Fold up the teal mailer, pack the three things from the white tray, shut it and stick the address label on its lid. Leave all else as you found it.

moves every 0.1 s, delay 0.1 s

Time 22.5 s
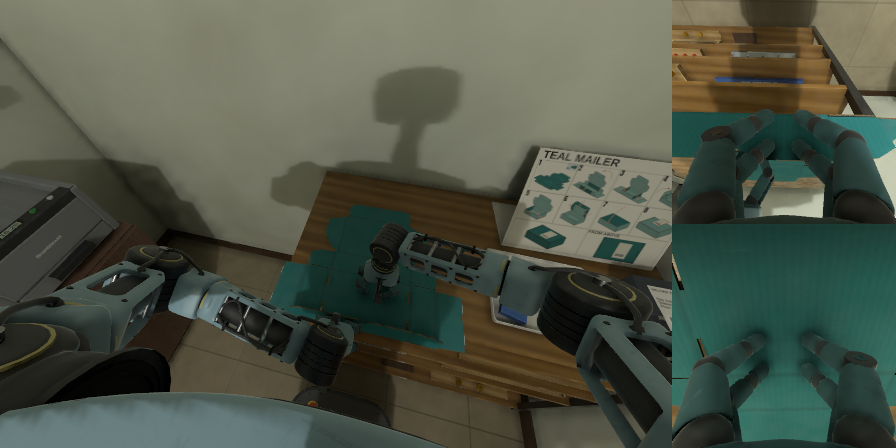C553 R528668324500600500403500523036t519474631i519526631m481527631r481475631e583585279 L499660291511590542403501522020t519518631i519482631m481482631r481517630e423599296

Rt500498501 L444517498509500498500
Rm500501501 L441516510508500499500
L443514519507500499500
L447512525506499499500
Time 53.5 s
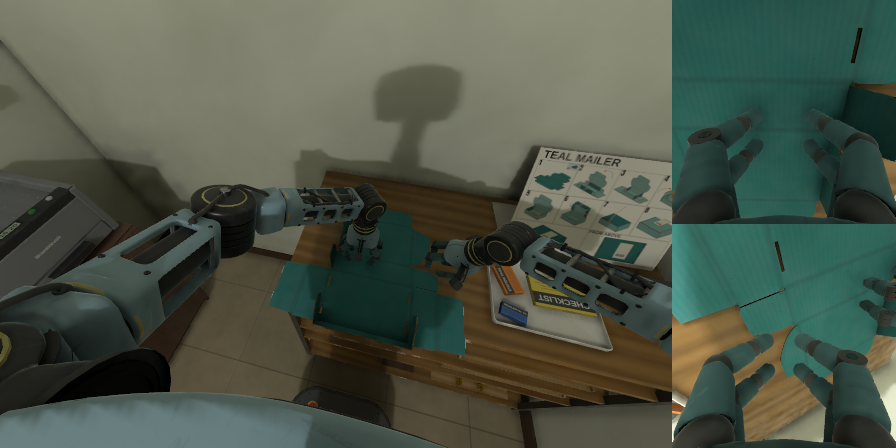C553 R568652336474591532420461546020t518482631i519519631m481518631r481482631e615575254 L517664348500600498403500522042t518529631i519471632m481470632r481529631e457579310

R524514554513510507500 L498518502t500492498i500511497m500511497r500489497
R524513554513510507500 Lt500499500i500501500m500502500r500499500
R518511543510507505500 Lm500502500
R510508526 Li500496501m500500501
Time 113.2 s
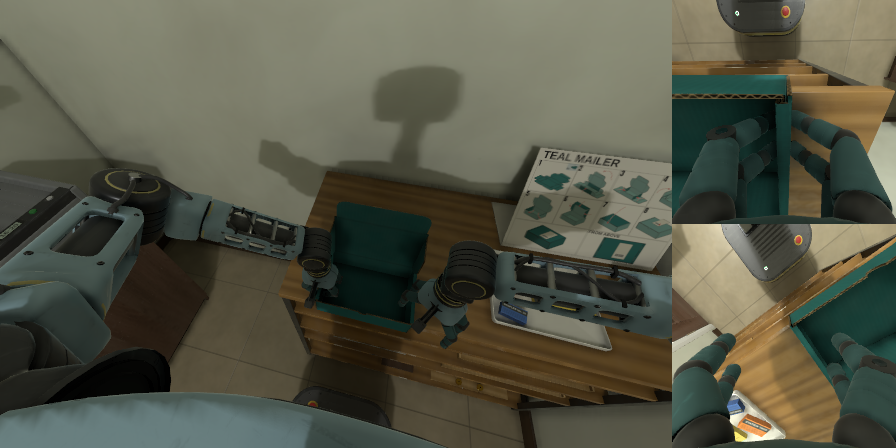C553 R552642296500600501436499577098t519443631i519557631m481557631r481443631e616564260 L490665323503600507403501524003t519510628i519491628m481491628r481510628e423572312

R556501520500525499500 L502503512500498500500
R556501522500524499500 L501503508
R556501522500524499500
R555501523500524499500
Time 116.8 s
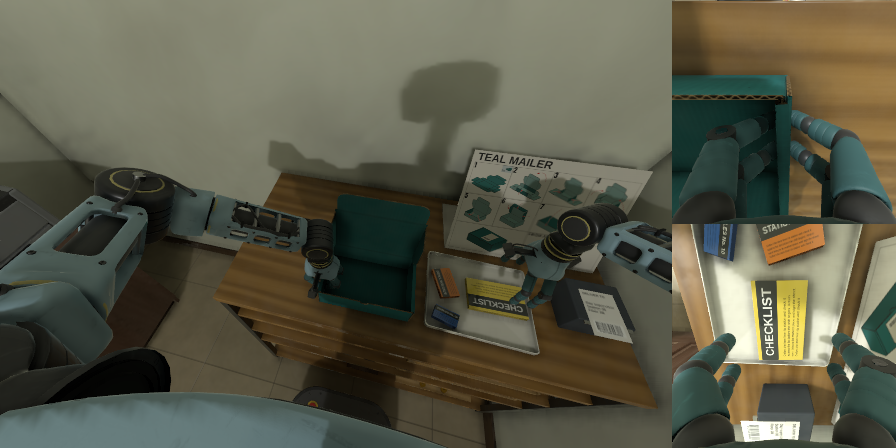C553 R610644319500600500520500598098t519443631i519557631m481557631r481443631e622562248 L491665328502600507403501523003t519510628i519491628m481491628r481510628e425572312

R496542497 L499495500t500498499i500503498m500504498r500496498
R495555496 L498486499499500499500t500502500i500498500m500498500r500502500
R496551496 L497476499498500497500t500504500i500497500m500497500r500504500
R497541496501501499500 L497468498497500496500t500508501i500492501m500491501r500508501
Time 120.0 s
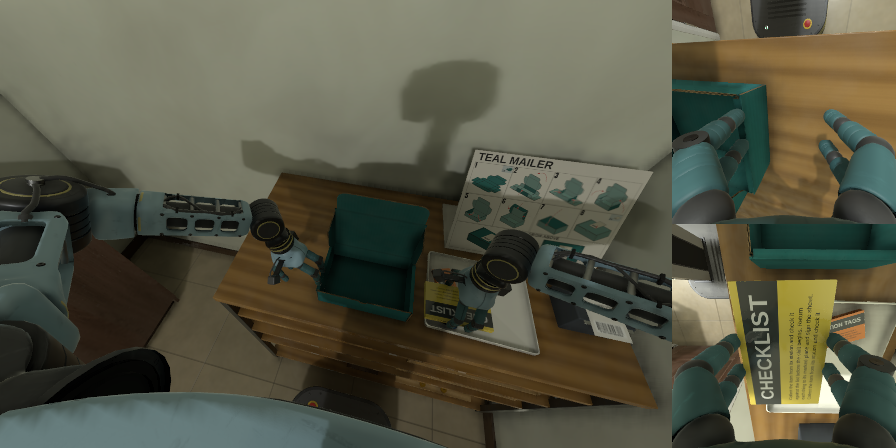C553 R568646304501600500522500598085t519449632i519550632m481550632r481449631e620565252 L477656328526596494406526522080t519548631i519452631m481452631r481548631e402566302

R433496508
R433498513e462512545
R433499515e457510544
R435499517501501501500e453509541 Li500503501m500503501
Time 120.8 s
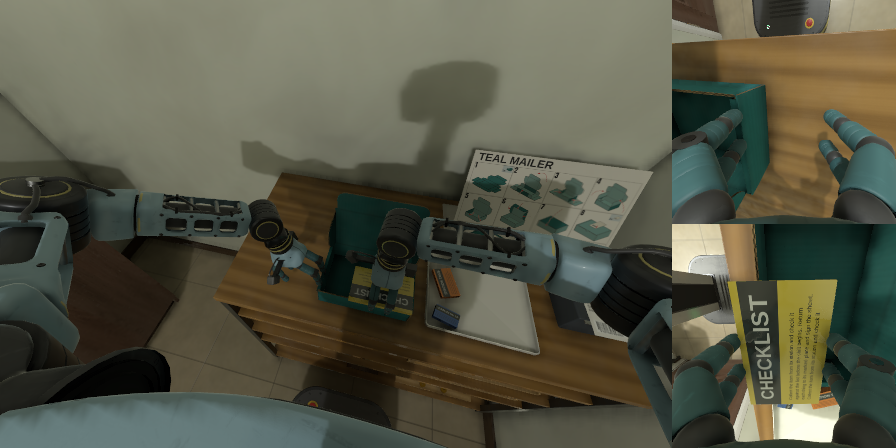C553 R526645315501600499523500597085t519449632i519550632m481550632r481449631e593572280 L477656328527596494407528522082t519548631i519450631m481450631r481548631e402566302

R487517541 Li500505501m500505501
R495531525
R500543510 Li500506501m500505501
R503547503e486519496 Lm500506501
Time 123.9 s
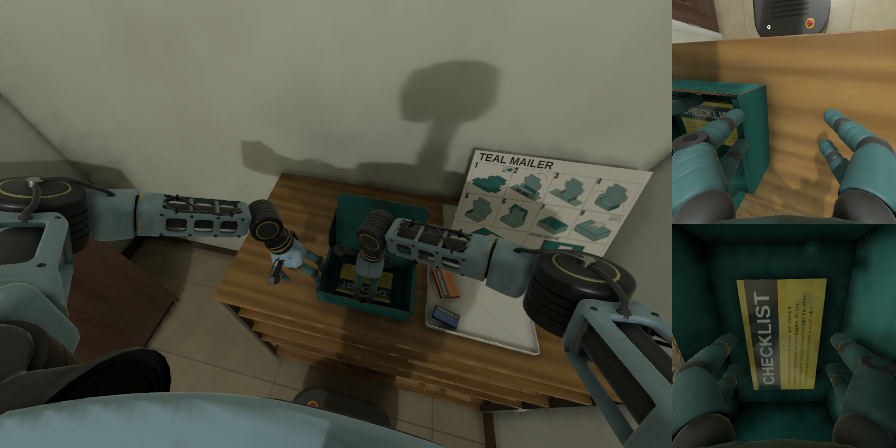C553 R521659328500600501523499597093t519445631i519555631m481555632r481446631e577580283 L477656328527596494407528522080t519548631i519452631m481452631r481548631e402566302

R506461484499488500500t500511500i500489500m500490500r500511500
R509475478499483500500t500510500i500490500m500490500r500510500
R513487474499479500500t500504500i500496500m500491500r500504500
R517493473499476499500t500504500i500496500m500497500r500504500
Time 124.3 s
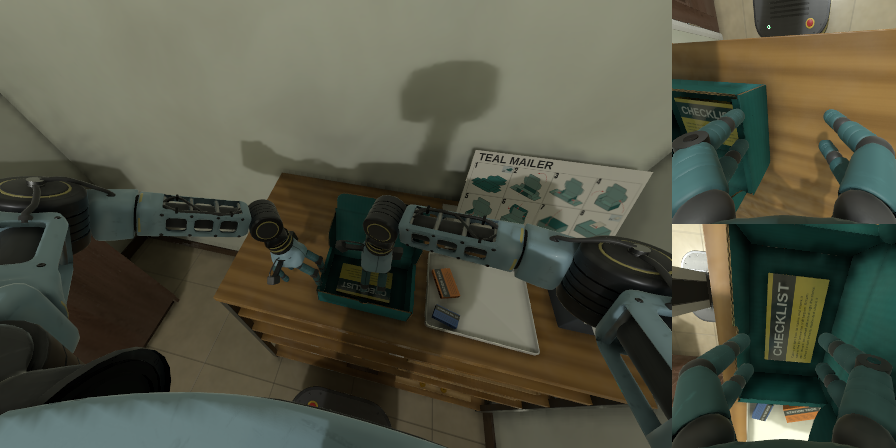C553 R523646323500600501509499600066t519459632i519542631m481542632r481459631e585573283 L477656328527596494407528522080t519548631i519452631m481452631r481548631e402566302

R520497477499475499500t500500499i500500499m500501500r500500499
R523499481499476500500t500504499i500494499m500496499r500506499
R526500485499476500500t500501500i500498500m500498499r500502500
R528500488499477500500t500505500i500493500m500493499r500507500
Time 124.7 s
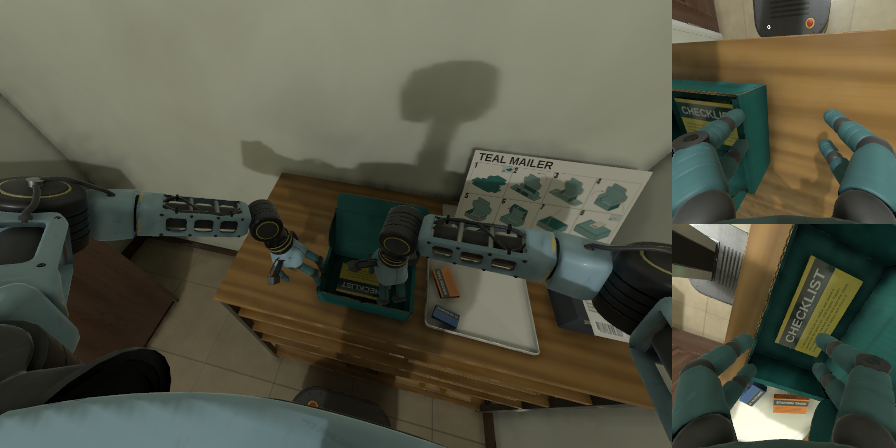C553 R529645315500600500480500598061t519462631i519539631m481539631r481462631e593571280 L477656328527596494407528522080t519548631i519452631m481452631r481548631e402566302

R529501490500477500500t500500501i500500501m500499500r500499500e522491487
R531502491500477500500t500499500i500501500m500501500
R532502491500476500500t500498500m500502500
R532502491499476499500
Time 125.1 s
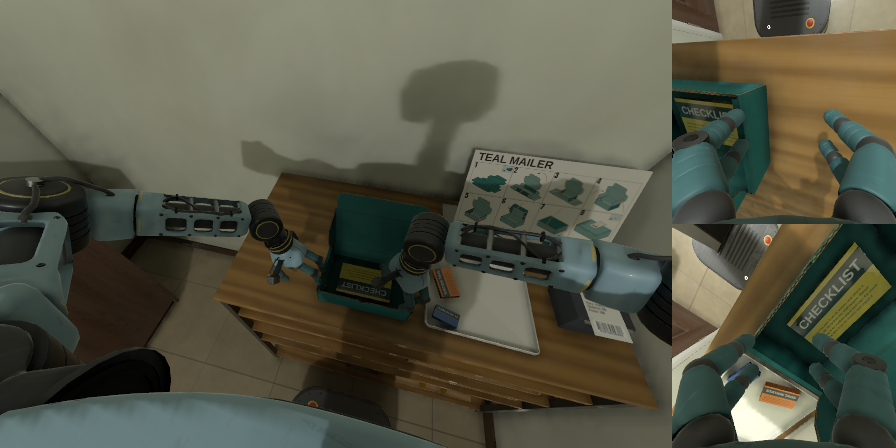C553 R540645312500600501454499589059t519462631i519537631m481537631r481463631e601568275 L477656328527596494407528522080t519548631i519452631m481452631r481548631e402566302

R532502491499476499500
R532502492499476499500
R532503493500476500500
R531503495500476500500
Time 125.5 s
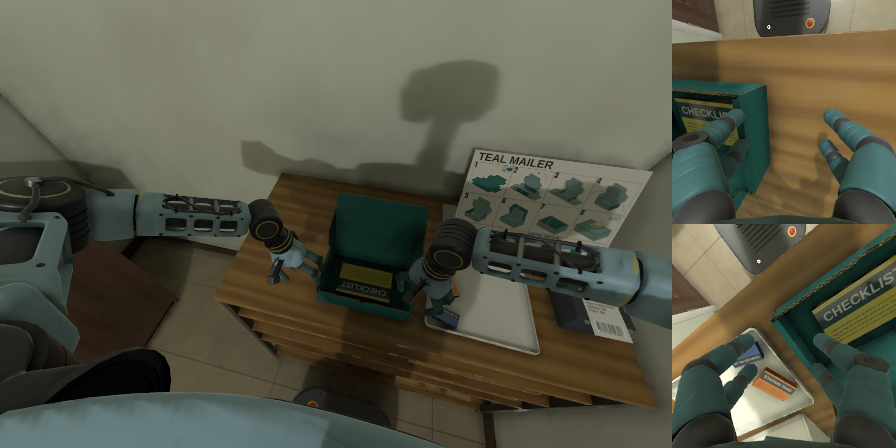C553 R551646309500600500430500572060t519462631i519538631m481538631r481462631e609566269 L477656328527596494407528522080t519548631i519452631m481452631r481548631e402566302

R530503498500476500500
R528503502500477499500
R527504506500477499500e506494493 Lm500504500
R525505510500476499500e504494496
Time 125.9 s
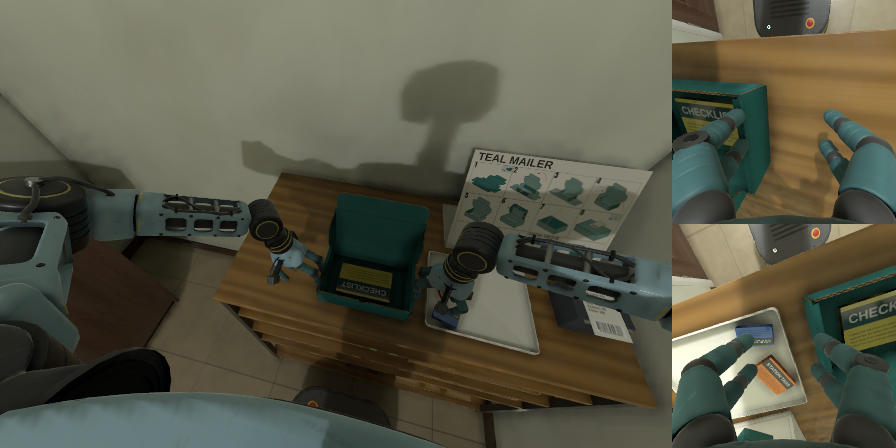C553 R561647309500600500413500549060t519462631i519538631m481538631r481462631e614564263 L477656328527596494407528522079t519548631i519452631m481452631r481548631e402566302

R524506515500476500500
R523506519500476500500
R522506522500476500500 Lm500503501
R521507523500476500500
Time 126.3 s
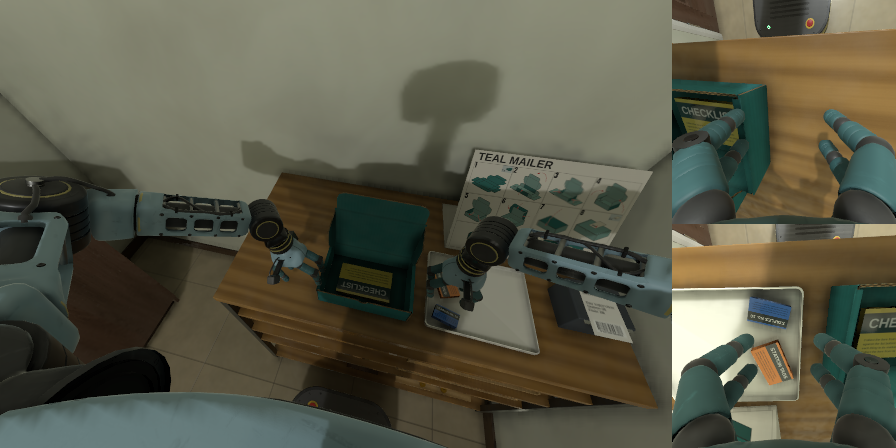C553 R569649315500600500403500523060t519462631i519538631m481538631r481462631e615563262 L477656328527596494407528522079t519548631i519452631m481453631r481548631e402566302

R521507523500476499500 Li500504500
R520507521501478499500
R514504514501484499500
R508502507 Li500504501
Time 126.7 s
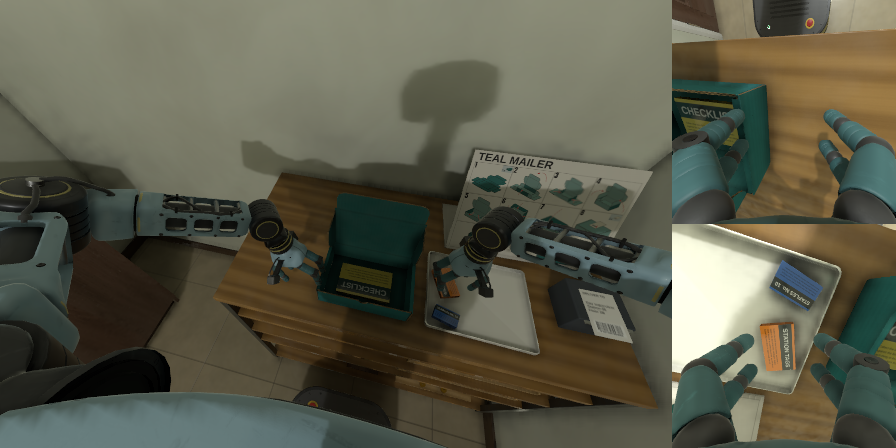C553 R576652322500600500400500495060t519462631i519538631m481538631r481462631e613564264 L477656328527596494407528522080t519548631i519452631m481452631r481548631e402566302

R502500502
hold
hold
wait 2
R501516499500501500500
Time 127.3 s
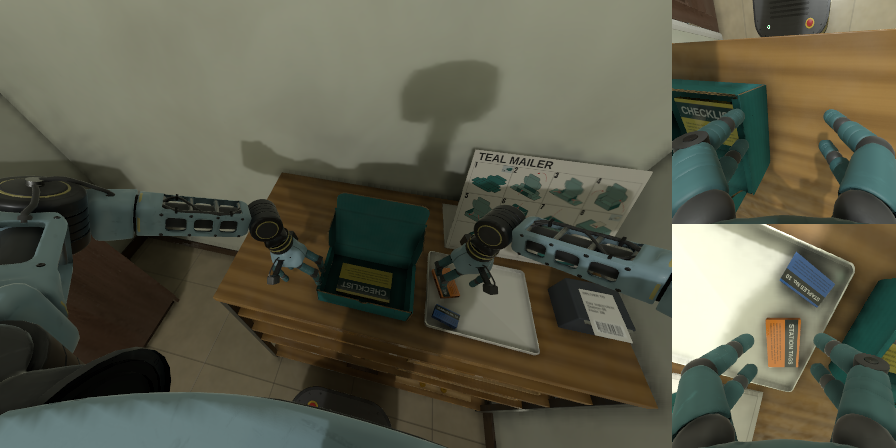C553 R577652324500600500400500491060t519462631i519538631m481538631r481462631e613564264 L477656328527596494407528522080t519548631i519452631m481452631r481548631e402566302

R502530499
R503535498e491516506
R502529499500501500500e492511505
R501522499
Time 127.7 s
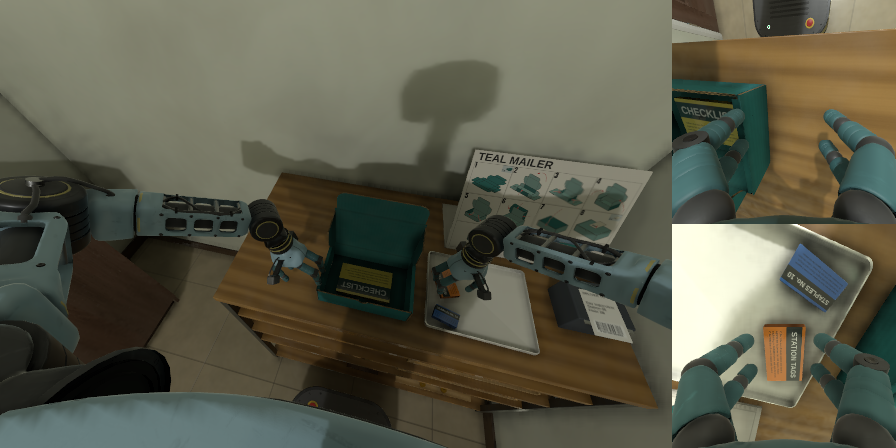C553 R578661323500600500400500491060t519462631i519538631m481538631r481462631e611568265 L477656328527596494407528522080t519548631i519452631m481452631r481548631e402566302

R500519499t500506500i500494500m500494500r500506500
R499513499t500512500i500488500m500488500r500512500
R499507499t500512500i500488500m500488500r500512500
Rt500502500i500496500m500496500r500504500 Li500504501
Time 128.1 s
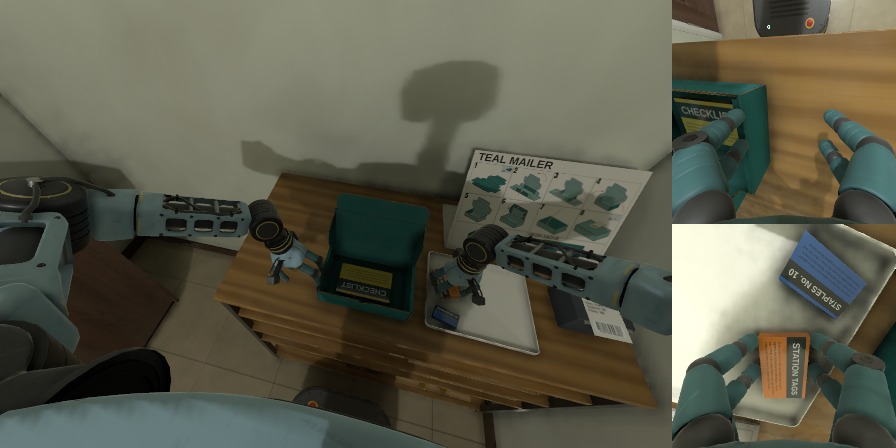C553 R578667323500600500400500492048t519468631i519533631m481532631r481468631e609571267 L477656328527596494407528522080t519548631i519452631m481452631r481548631e402566302

Rt500505498i500491498m500491498r500509498
Rt500509497i500484496m500484496r500515496
Rt500511497i500484496m500484496r500517496
Rt500510498r500516497
R499497499
R499479498
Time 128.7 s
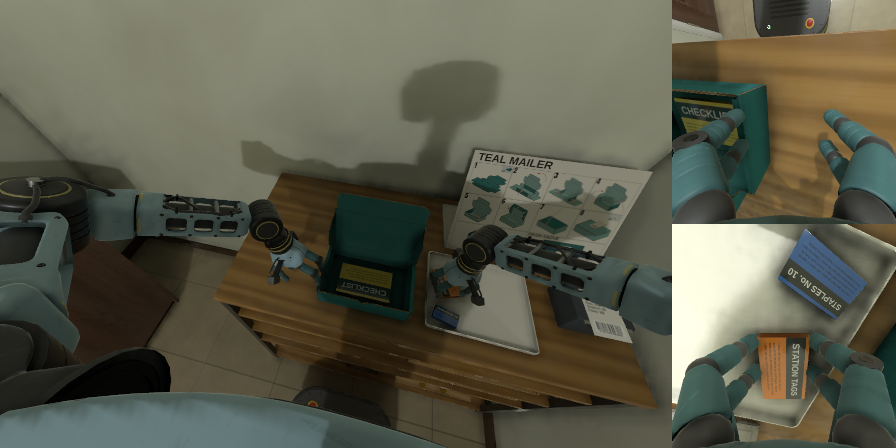C553 R578668323500600500400500492047t519468630i519531631m481531631r481468631e609571267 L477656328527596494407528522080t519548631i519452631m481452631r481548631e402566302

R499458497
R497444493
R494445487500501500500e517472486
R486459474500503500500
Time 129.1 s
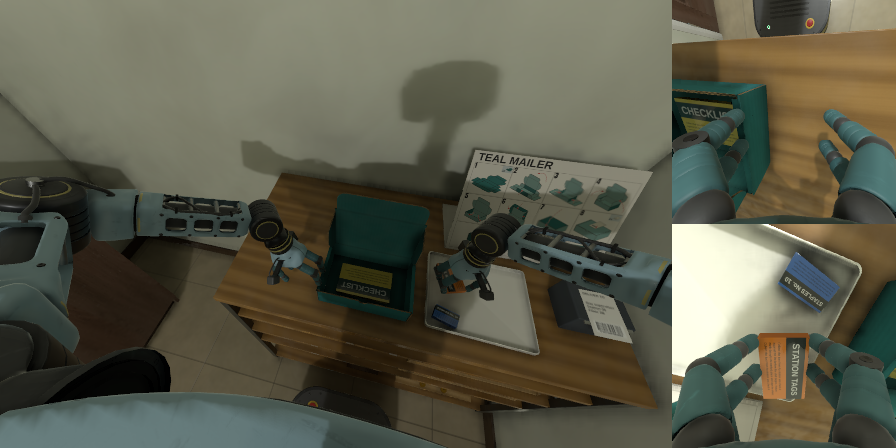C553 R577654322500600501400500492047t519468630i519531631m481531631r481468631e612566264 L477656328527596494407528522080t519548631i519452631m481452631r481548631e402566302

R479474463499505500500
R470486456499507500500
R464493457499508501500
R456497469499508501500
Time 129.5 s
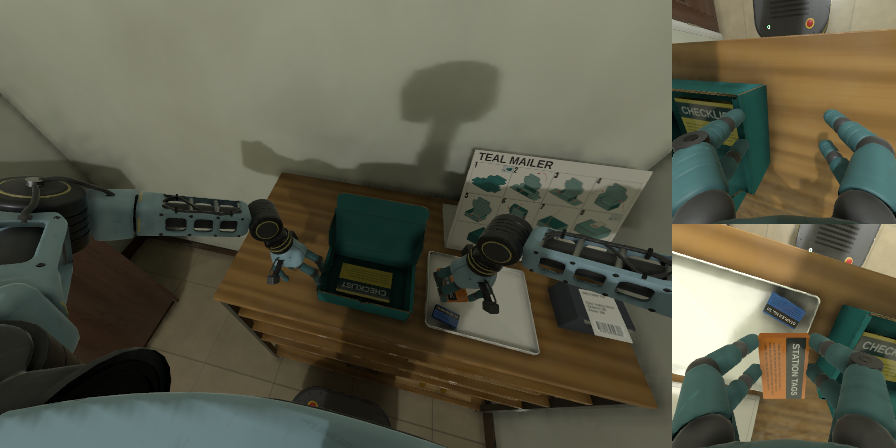C553 R570645310501600501400501498047t519468630i519531631m481531631r481468631e617560259 L477656328527596494407528522080t519548631i519452631m481452631r481548631e402566302

R449499484499508501500
R442499499499508500500e474506536
R438499509499508500500
R436499513500508500500 Lm500503500
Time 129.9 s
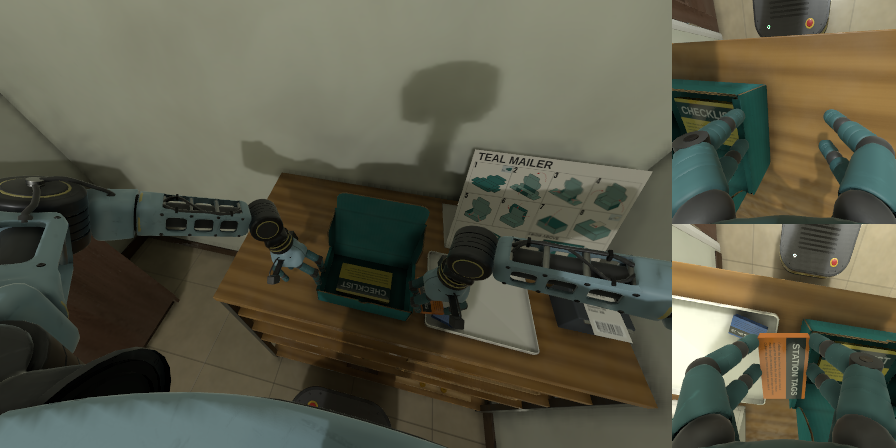C553 R552645305500600500400500508047t519468630i519531631m481531631r481468631e613562264 L477656328527596494407528522080t519548631i519452631m481452631r481548631e402566302

R436500515500508501500
R437500515501508501500
R438500516500507501500
R442502521501506501500e448509528
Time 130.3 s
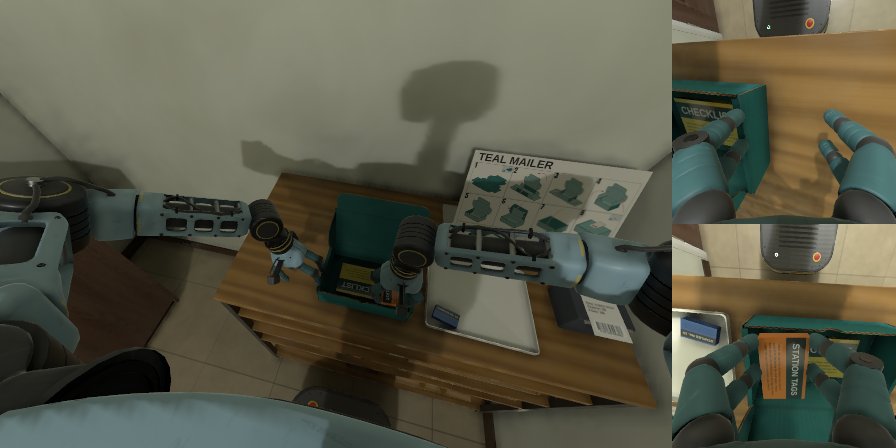C553 R531645310501600500402501517047t519469630i519531631m481531631r481468631e598566278 L477656328527596494407528522080t519548631i519452631m481452631r481548631e402566302

R448506526501505501500e448508523
R460514530 Lm500503501
R473524528
R487534520
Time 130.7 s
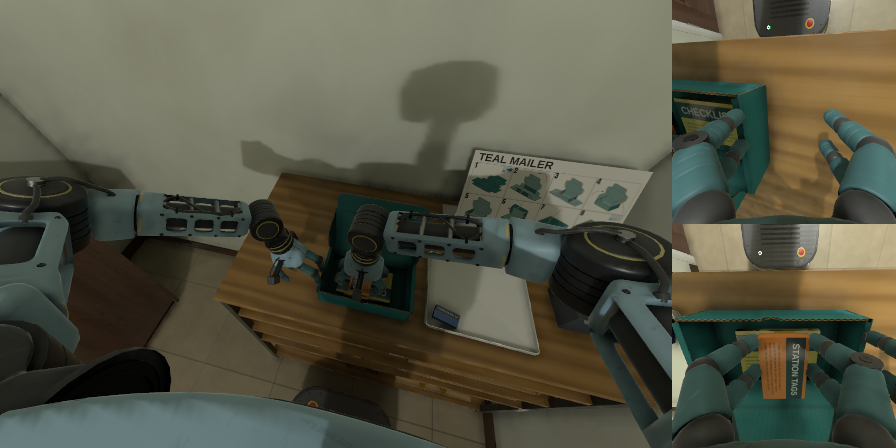C553 R514648319501600499403501523047t519469630i519531631m481531631r481468631e581569286 L477656328527596494407528522080t519548631i519451631m481451631r481548631e403566302

R496541510 Li500505501m500504501
R501540502501500500500
R502534499t500507499i500488498m500488498r500512498
R502521499t500502500i500496500m500496500r500504500
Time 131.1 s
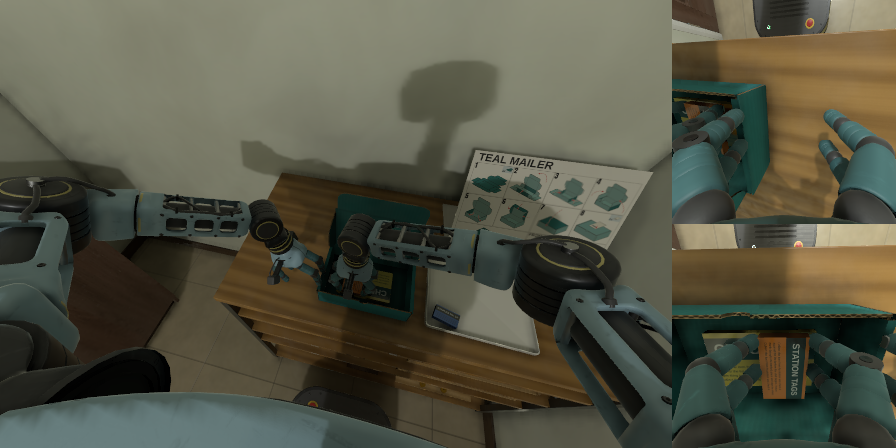C553 R511661322500600499403501523047t519468630i519531631m481531631r481468631e572576286 L477656328527596494407528522080t519548631i519451631m481451631r481548631e402566302

Rt500499500i500501500m500501500r500499500 Li500505501m500504501
Rt500497500i500503500m500503500r500497500
Rt500495500i500505500m500505500r500495500 Li500506501
Rt500495500i500505500m500506500r500495500 Lm500505501
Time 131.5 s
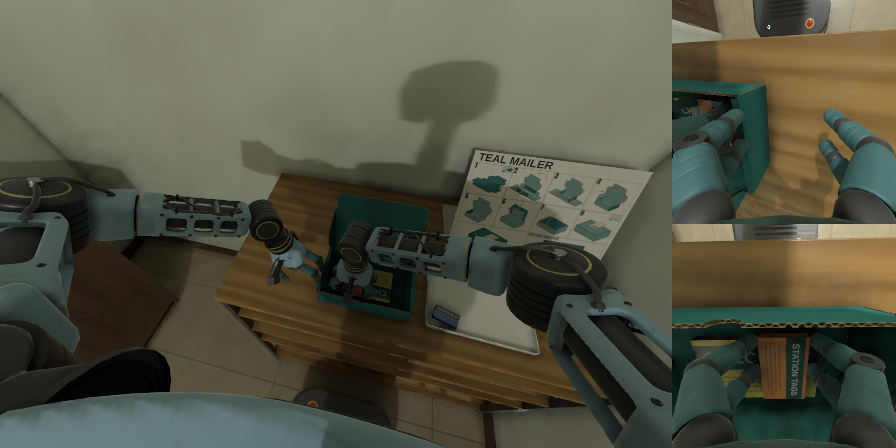C553 R511665322500600500403500523052t519466631i519534631m481534631r481466631e571579285 L477656328527596494407528522080t519548631i519451631m481451631r481548631e402566302

R501500500m500504500r500497500
Li500506500m500505500
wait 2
R502479497500498500500t500505500i500495500m500495500r500505500
R504460495500496500500e517478505
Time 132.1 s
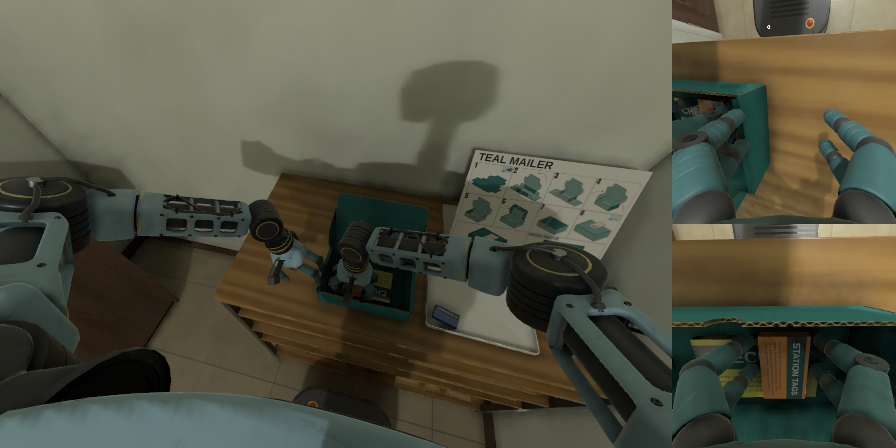C553 R511665323500600500403500523060t519462631i519538631m481538631r481462631e570579285 L477656328527596494407528522080t519548631i519452631m481452631r481548631e402566302

R509452489500490500500t500505500i500495500m500495500r500505500e526472504
R515458484500484500500t500505500i500495500m500495500r500505500e528474501 Li500506501
R522469481499479500500t500503500i500495499m500495499r500505499
R528477481499477500500t500502500i500497500m500497500r500502500
